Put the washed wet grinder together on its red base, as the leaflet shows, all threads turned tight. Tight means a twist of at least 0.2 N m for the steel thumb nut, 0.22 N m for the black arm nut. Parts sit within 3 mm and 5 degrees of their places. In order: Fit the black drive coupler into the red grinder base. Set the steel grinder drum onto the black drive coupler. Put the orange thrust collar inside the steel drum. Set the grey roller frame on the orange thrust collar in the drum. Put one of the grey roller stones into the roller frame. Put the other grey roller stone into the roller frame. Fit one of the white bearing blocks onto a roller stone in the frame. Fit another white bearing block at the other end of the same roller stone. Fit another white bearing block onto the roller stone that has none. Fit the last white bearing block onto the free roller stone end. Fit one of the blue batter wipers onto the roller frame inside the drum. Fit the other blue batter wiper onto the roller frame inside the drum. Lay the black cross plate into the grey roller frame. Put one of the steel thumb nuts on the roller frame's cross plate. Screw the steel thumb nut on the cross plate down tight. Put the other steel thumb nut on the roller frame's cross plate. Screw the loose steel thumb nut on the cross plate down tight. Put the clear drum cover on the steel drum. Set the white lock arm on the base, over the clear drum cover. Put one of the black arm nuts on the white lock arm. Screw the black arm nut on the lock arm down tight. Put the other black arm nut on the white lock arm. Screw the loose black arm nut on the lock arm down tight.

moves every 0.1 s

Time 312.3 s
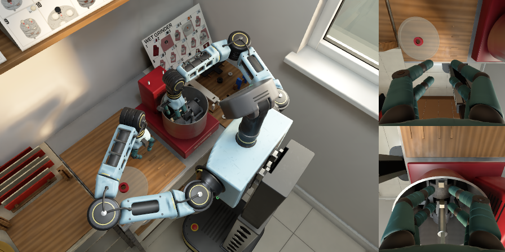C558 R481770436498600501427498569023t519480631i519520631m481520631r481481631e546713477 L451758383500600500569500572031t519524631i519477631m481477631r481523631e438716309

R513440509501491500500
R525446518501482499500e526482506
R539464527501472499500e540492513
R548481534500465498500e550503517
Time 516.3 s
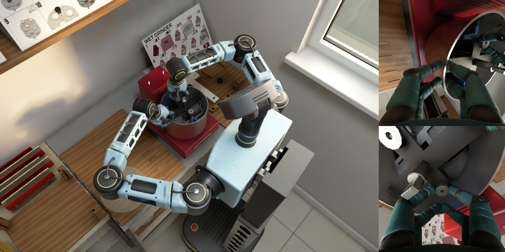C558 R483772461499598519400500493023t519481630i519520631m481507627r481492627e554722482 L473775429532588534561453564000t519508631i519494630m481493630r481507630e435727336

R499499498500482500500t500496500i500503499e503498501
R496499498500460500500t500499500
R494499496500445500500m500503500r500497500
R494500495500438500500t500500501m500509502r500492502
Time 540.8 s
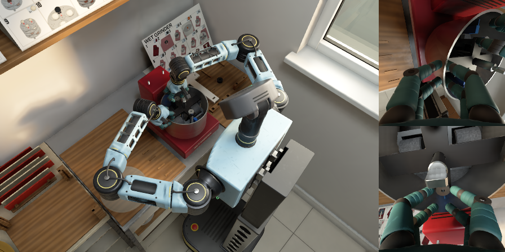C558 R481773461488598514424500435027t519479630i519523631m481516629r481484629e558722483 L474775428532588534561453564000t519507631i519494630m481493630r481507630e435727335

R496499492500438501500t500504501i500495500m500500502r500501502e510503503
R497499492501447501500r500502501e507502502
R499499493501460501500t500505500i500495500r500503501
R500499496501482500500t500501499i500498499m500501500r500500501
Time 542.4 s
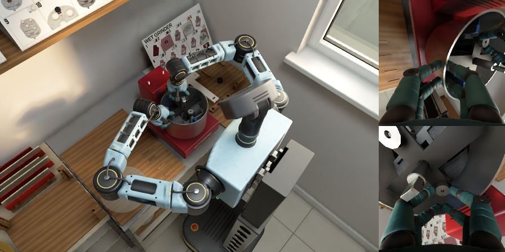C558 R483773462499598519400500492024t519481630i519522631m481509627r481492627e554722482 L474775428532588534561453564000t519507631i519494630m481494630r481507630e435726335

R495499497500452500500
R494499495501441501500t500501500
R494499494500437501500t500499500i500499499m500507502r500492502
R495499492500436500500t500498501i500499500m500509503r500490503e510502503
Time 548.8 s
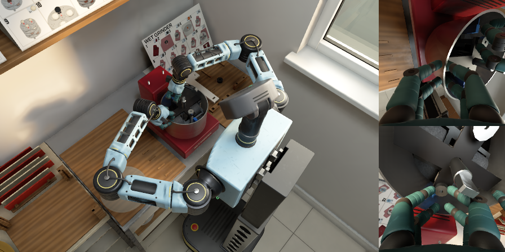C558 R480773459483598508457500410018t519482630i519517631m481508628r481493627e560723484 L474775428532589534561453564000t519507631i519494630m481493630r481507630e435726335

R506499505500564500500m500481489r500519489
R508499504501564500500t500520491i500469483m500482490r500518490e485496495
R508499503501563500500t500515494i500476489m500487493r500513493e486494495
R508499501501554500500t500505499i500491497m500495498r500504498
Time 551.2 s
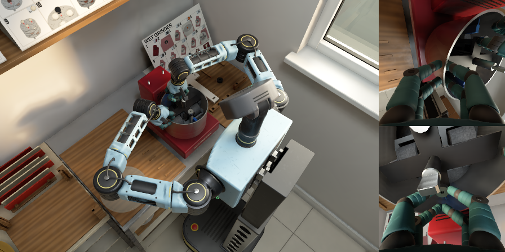C558 R482773461493598517407500463016t519484630i519517630m481506627r481495627e556721483 L474775428532588534561453564000t519507631i519494630m481493630r481507630e435726335

R506498501501541500500t500499500i500501500m500501500r500499500
R503499501500518500500t500497500i500503500m500503500r500497500
R500499500500495500500t500496500i500504500m500504500r500496500
R497500498500471500500
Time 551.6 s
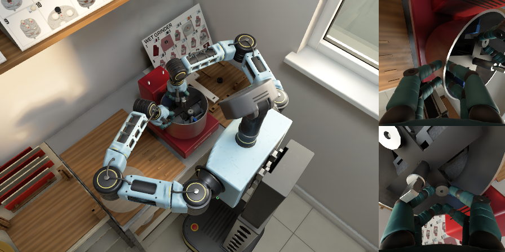C558 R483773461498598519400500492024t519481630i519521631m481509627r481492627e554721482 L474775428532588534561453564000t519507631i519494630m481493630r481507630e435726335

R495499497500452500500
R494499495500441500500t500501500m500504501r500496501
R494499494500437500500t500500501m500508502r500491502e512502504
R495500492500436500500t500499501m500509503r500490503e512503504
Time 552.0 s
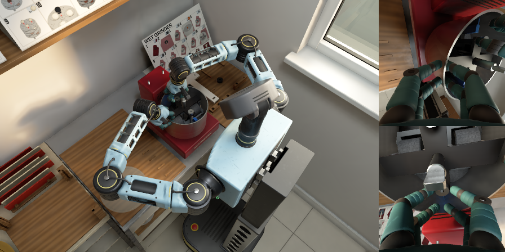C558 R481773460488598514423500436026t519480630i519523631m481513628r481487628e557722483 L474775428532588534561453564000t519507631i519494630m481493630r481507630e435726335

R496499492500437501500t500503501i500495500m500502503r500498503e510504503
R498499493500446501500t500504500m500500502r500501502e507504502
R499499494500460501500t500501500i500495500m500498501r500503501
R500499496501483500500t500499500i500495500m500498500
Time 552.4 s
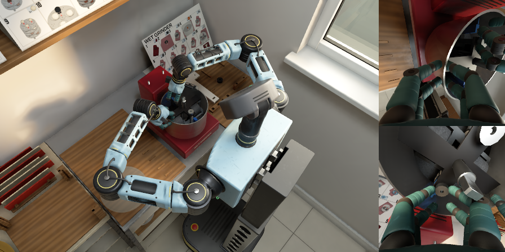C558 R480773458481598504478500402022t519481631i519519631m481516631r481484631e561723484 L474775428532589534561453564000t519507631i519494630m481493630r481507630e435726335

R501499499501505500500t500508497i500489496m500490496r500510496
R503499502500530500500t500517494i500479491m500479491r500521490
R504499505500549500500t500522490i500472485m500473485r500527484
R505499505500560500500t500520491i500473486m500482489r500519489e490495497
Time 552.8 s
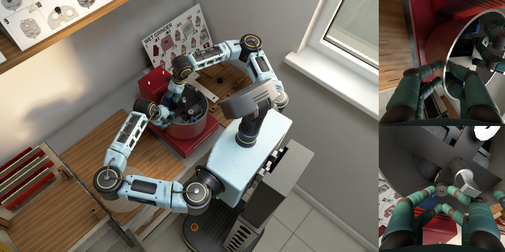C558 R480773458482598506464500407018t519483631i519517631m481506627r481495627e560723484 L474775428532588534561453564000t519507631i519494630m481493630r481507630e435726335

R506499505500564500500t500518493i500473487m500485492r500516492e488493496
R507499504500564500500i500474488m500486493r500514493
R508499503501563500500t500513496i500480492m500490495r500511495
R507499501501554500500t500505499i500493498m500496498r500504498
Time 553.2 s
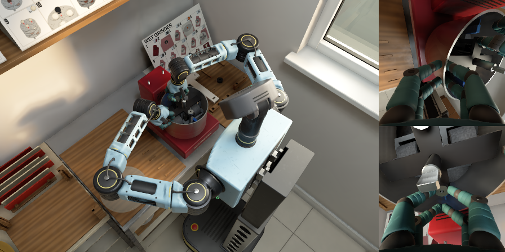C558 R482773461493598517407500463018t518483631i519517631m481506627r481495627e556721483 L474775428532589534561453564000t519507631i519494630m481493630r481507630e435727335

R506499499501542500500t501500500i500501500m500501500r500499500
R503499499500526500500t501498499i500504500m500503500r500497500
R502499499t500496499i500505500m500504500r500495500
hold
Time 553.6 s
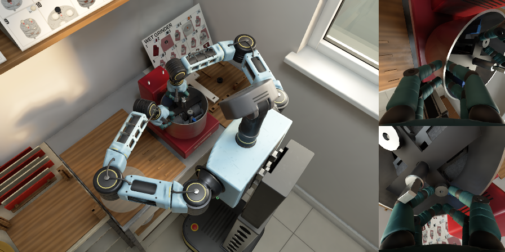C558 R484773461500598519400500501024t518480630i519520631m481509628r481492628e554721482 L474775428532588534561453564000t519507631i519494630m481493630r481507630e435727335

Rt500498500m500504500r500496500
Rm500508502r500492502
Rm500509502r500491502
R501499499500499500500m500508503r500492503
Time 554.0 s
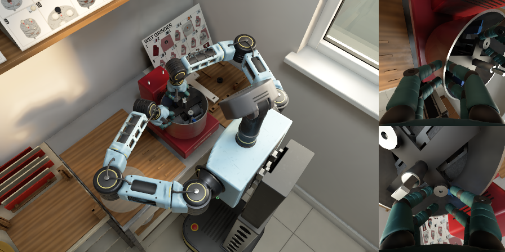C558 R484773461500598519400500501028t518478630i519522631m481516629r481484629e554721482 L474775428532588534561453564000t519507631i519494630m481493630r481507630e435727335

R501496499500492500500m500506502r500494502
R502493499500482500500t500500501
R502495499500480500500
R502500499500485500500t500502500i500496500m500497500r500503500
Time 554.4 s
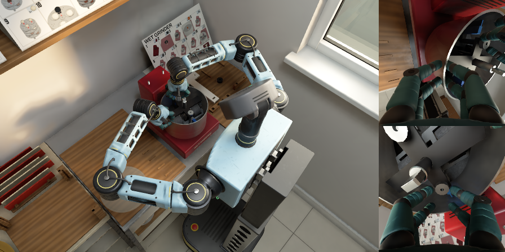C558 R484772461498598519401500486028t518477631i519522631m481521631r481479631e555721482 L474775428532588534561453564000t519507631i519494630m481493630r481507630e435727335

R501503499500492500500t500505500i500495500m500496500r500504500 Li499527483m499524486r499468475
Rt500505500i500499500m500496500r500505500
Rt500501500i500498499m500499500r500501500
Rt500505498i500488496m500491497r500509497
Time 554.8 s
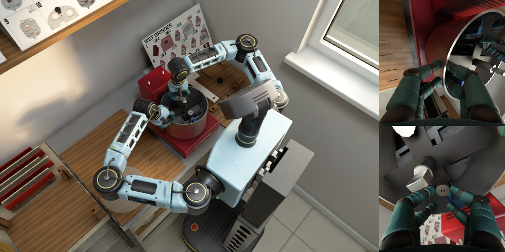C558 R484772461496598518402500479024t518482631i519522631m481518631r481483631e556722483 L474775428532588534561453564000t519507631i519494630m481493630r481507630e435727335

Rt500508496i500484494m500487495r500512495
Rt500505498i500488496m500492497r500508497
R500499498t500506498i500487496m500495498r500505498
R499499497i500488497m500499500
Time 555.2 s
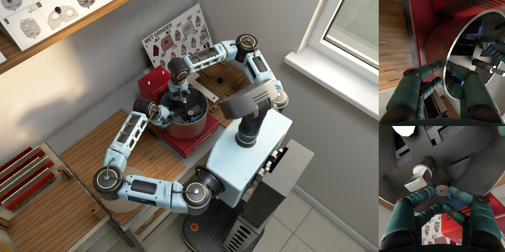C558 R484773461496598518402500479020t518482630i519519630m481508627r481492627e556722483 L474775428532588534561453564000t519507631i519494630m481493630r481507630e435727335

R497499495r500501500
R496499495
R495499495t500508498m500499500r500501500e493496497
R495499495t500508498i500490497m500498500r500502500
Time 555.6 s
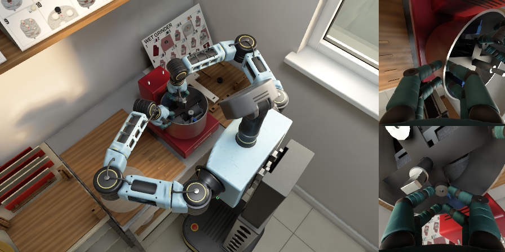C558 R483773460496598518402500479020t518481631i519518631m481508627r481493627e554721482 L474775428532589534561454564000t519507631i519494630m481493630r481507630e435727335

R497499495t500504499i500496499m500499500r500501500
Rt500500499i500501500m500501500r500499500
Rt500498500i500504500m500503500r500497500
R500499498t500497500i500506500m500505500r500495500
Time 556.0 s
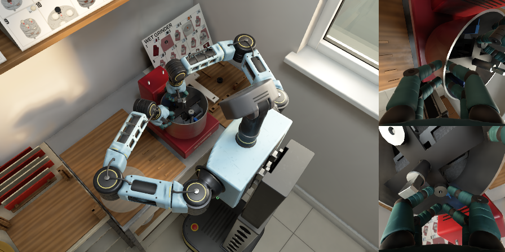C558 R482773460496598518402500479023t518479631i519518631m481508628r481492628e553720482 L474775428532589534561453564000t519507631i519494630m481493630r481507630e435727335

Ri500504500
hold
hold
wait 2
R503496501500495500500
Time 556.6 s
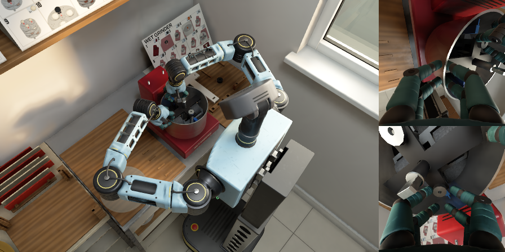C558 R481773459496598518402500479029t518477631i519522631m481513628r481488628e553720482 L474775428532588534561453564000t519507631i519494630m481493630r481507630e435727335

R504495503500490500500t500501500i500499500m500499500r500501500
R504498503500490501500t500502500m500504501r500496501
R503503501m500506502r500493502
Rm500508502r500492502
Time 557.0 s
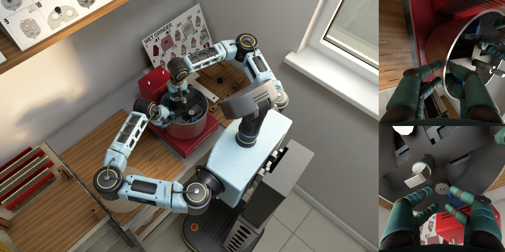C558 R482772461494598518404500470027t518478631i519522631m481514628r481487628e555721483 L474775428532588534561453564000t519507631i519494630m481493630r481507630e435727335

Rt501500500m500506502r500494502
hold
Rt500505500i500496500m500498501r500502501
Rt500505500
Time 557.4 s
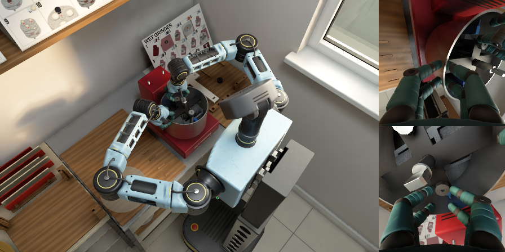C558 R482773461494598518405499470026t519479631i519521631m481520631r481480631e556721483 L474775428532588534561453564000t519507631i519494630m481493630r481507630e435727335

Ri500501500m500496500r500504500
Rt500503498i500493498m500495498r500505498
Rt500510496i500481493m500485494r500515494
Rt500516493i500472488m500477489r500523489
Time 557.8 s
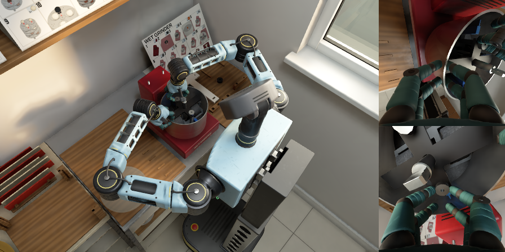C558 R482773461494598518405499470021t518483630i519520631m481513629r481487629e556721483 L474775428532588534561453564000t519507631i519494630m481493630r481507630e435727335

Rt500511496i500482493m500488495r500512495
R500499497t500506498i500490497m500503501r500497501
R498499496t500505499i500491498m500504502r500496502
R497499494
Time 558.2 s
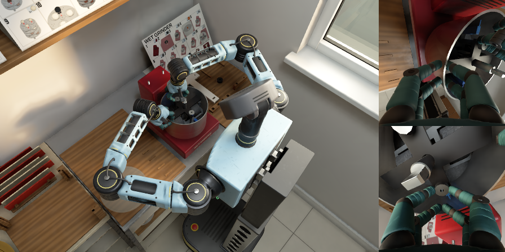C558 R482773460494598518405499470020t518482631i519519631m481508627r481492627e555721482 L474775428532589534561453564000t519507631i519494630m481493630r481507630e435727335

R497499494t500504499i500494498
Rt500502499i500498499m500499499r500501499
R499499496t500501499i500502500m500499499r500501499
Rt500499499i500505500m500502499r500498499
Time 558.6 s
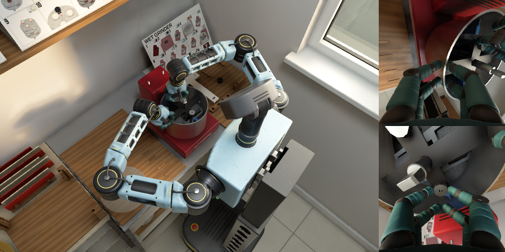C558 R482773460494598518405500470022t518479631i519518630m481509627r481491627e554721482 L474775428532589534561454564000t519507631i519494630m481493630r481507630e435727335

Rt500498499i500505500m500504500r500496500
Ri500502500
hold
Rt501501500
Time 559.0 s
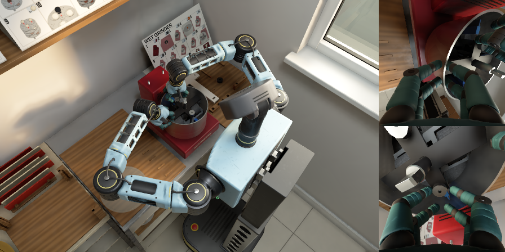C558 R481773459494598518405499470029t518476630i519522631m481512627r481488627e554721482 L474775428532589534561453564000t519507631i519494630m481493630r481507630e435727335

Rt501502500
hold
hold
R502495499498491498500t500503500i500499500m500499500r500501500
